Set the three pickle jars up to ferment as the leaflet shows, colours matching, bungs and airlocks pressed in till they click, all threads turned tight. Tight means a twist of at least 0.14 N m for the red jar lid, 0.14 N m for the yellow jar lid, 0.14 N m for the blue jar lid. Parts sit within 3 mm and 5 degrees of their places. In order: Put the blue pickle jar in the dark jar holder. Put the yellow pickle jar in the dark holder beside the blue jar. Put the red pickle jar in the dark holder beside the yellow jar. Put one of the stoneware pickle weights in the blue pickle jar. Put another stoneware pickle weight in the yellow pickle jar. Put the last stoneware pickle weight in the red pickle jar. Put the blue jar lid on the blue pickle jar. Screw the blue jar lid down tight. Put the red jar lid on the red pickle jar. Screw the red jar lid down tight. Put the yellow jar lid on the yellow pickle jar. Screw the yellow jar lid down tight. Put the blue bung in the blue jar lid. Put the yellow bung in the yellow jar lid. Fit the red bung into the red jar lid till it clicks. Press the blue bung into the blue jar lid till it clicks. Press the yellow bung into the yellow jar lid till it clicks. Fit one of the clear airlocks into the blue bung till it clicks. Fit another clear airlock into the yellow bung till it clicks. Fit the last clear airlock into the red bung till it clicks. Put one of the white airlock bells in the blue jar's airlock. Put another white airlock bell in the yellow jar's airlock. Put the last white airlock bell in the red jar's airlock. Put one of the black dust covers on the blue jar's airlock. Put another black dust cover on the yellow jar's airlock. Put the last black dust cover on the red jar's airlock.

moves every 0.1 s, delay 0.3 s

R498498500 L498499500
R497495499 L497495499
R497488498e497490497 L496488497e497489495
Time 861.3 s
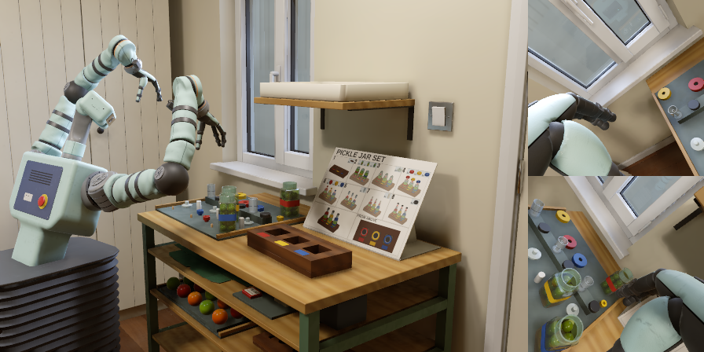C511 R455556663500600500564500577081t513490603i518589604m503590605e434569600 L394523737500600500436500423081t513510603i518411604m503410605e322517751

R496480497501500499500e494480492 L496481496501500499500e491477492
R495474496e493473491 L495474496e489470489
R496472497e495471495 L495472497e491471486
R498474500e497472497 L498474500e494473488
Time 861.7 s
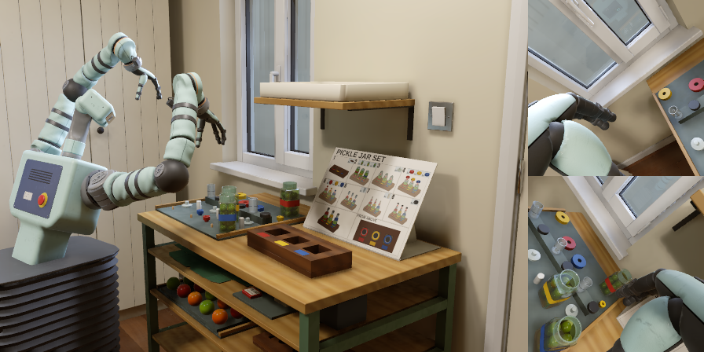C511 R455552663500600500564500577081t513490603i518589604m503590605e434567600 L393520737500600500436500423081t513510603i518411604m503410605e321515750

R500477502e497474496 L500478502e496475491
R500478502e496475495 L501480502e496476493
R499478500e496476495 L499479501e496477493
R498479499e496477495 L498480500e497478494
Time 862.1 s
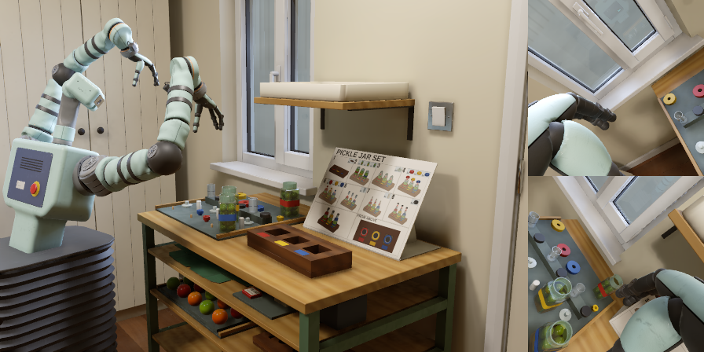C511 R454541661501600501564499577081t513490603i518589604m503590605e432555597 L392508735500600501436501423081t513510603i518411604m503410605e316501744

R498479500e497477496 L498480501e498479494
R499481501e497477496 L499481502e498479495
R500482502e497477496 L500483502e498479495
R500485502500500500500e497479496 L501486503e498480496
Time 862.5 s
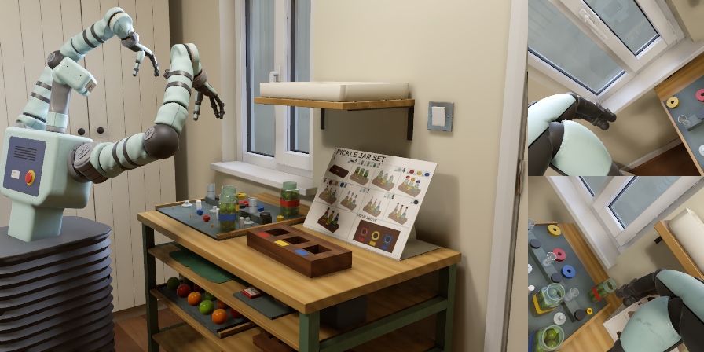C511 R454532662501600501564499577081t513490603i518589604m503590605e430544595 L392499736500600501436501423081t513510603i518411604m503410605e314491740

R500491502e498485497 L501491503499500500500e499485498
R499496501500500500500e500495499 L500498502
R499499501
hold
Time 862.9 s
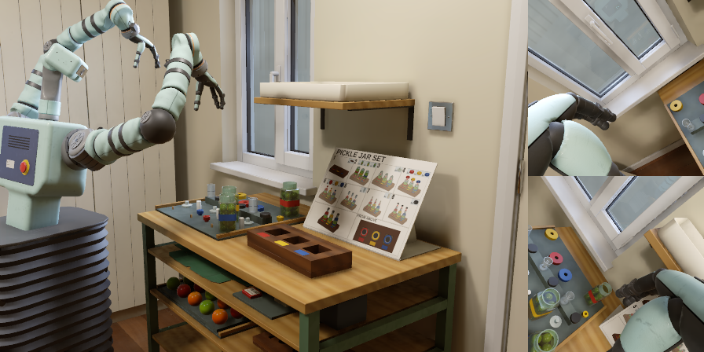C511 R455525662500600500564500577081t513490603i518589604m503590605e428533593 L393493737500600501436501423081t513510603i518411604m503410605e312481738

hold
hold
B501497497
B505488487
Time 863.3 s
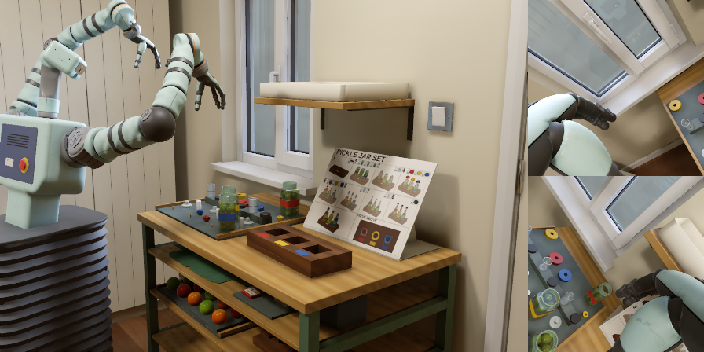C511 R455526663500600500564500577081t513490603i518589604m503590605e428532593 L394493738500600500436500423081t513510603i518411604m503410605e312479738

B510473472
B513461460
R510503494500500501500 B515455454
B516455454
